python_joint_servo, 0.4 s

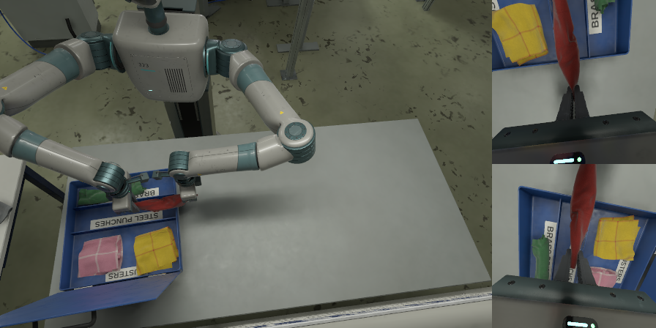R joints 112 22 -121 110 103 -63 -25, 549 -81 995, 0 0 -100, 97 24 0, 15. L joints 103 33 -107 121 94 -76 10, 501 119 995, 0 0 -100, -97 -23 0, 5. Torso joints 747. Base. Camera 889 294 2045, -45 1 -89, -4 100 4
right.servo_j([1.959, 0.380, -2.109, 1.914, 1.806, -1.102, -0.430])
right.gripper.move(0.015)
left.servo_j([1.789, 0.568, -1.863, 2.111, 1.634, -1.332, 0.175])
left.gripper.move(0.005)
torso.move(0.747)
base.move(0.000, 0.000, 0.000)

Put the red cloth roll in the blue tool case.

right.servo_j([1.959, 0.381, -2.108, 1.914, 1.808, -1.102, -0.431])
right.gripper.move(0.008)
left.servo_j([1.789, 0.569, -1.863, 2.111, 1.635, -1.332, 0.174])
left.gripper.move(0.007)
base.move(0.007, -0.014, -0.015)
